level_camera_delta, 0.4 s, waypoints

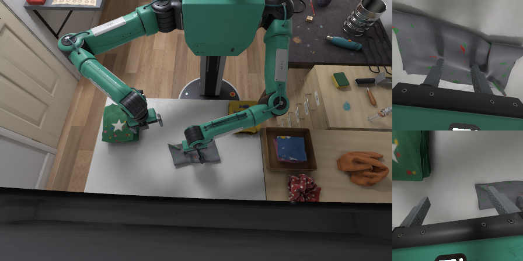R -227 790 333, -1 100 1, 96 1 27, 110. L -16 934 265, 0 100 0, -98 0 -19, 51. Base. Camera 970, -1 93 37, 100 1 0

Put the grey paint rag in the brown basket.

R500500500 L498522500 B500500500
